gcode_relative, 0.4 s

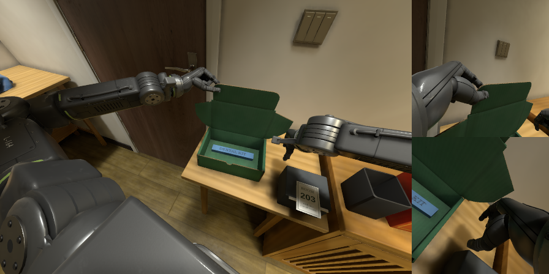R 521 -13 110, 3 -3 -100, 97 24 2, 29, tips 12 10 105, 13 68 106, 5 36 62, -8 34 55, -18 33 50. L 503 246 270, 39 -80 -45, -88 -18 -45, 0, tips 14 -33 104, 14 -45 106, 5 -38 53, -9 -35 47, -18 -35 43. Base. Camera 121 44 508, 57 37 -73, 54 -84 0

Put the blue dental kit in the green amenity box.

T1 G91 G1 X51.7 Y-3.4 Z-4.6 A1.3 B0.7 C0.5 S29.1
T2 G91 G1 X-46.7 Y-10.9 Z-18.5 A0.9 B-4.0 C0.1 S0.5
